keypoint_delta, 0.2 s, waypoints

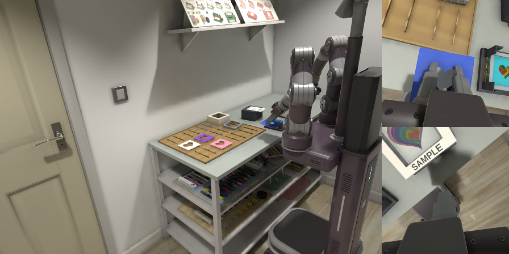R 740 531 1570, -3 99 10, 98 1 21, 0. L 424 535 1362, -40 78 47, 71 -5 70, 27. Base. Camera 1445, -3 37 93, 100 8 0

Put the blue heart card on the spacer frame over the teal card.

R500500500501500500501500500 L500500500503499503498500496 B500482500
